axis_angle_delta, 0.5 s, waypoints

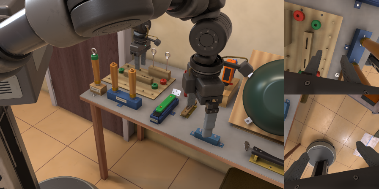R 543 -326 370, 0 0 -100, 0 -100 0, 110. L 494 344 158, -1 0 -100, -66 -75 1, 44. Base. Camera 337 -793 771, 12 81 -57, 99 -15 0

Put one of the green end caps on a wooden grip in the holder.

right position: 0.0 0.0 -0.1
left position: 8.1 2.2 -11.3; rotation: 0.13 -0.99 0.00 0.5
base: 0.0 0.0 0.0
